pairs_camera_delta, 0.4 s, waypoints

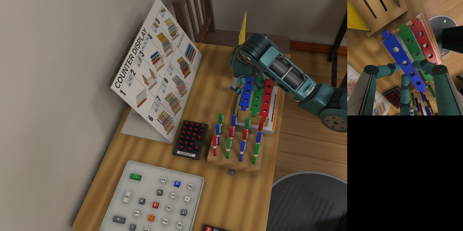R 235 -96 1046, 18 56 81, 23 77 -59, 29, tips 0 -20 150, 24 14 152, -17 10 150. Base. Camera 936, -11 -56 -82

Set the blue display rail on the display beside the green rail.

position x=+1 y=+9 z=+8 rotation rx=-0.5 ry=-0.1 rz=+0.0 grip=-15 thumb thumb_x=+0 thumb_y=+5 thumb_z=-2 index index_x=-14 index_y=-8 index_z=-6 middle middle_x=+9 middle_y=-5 middle_z=-4 | base forward=+0 left=+0 turn_left=+0.0
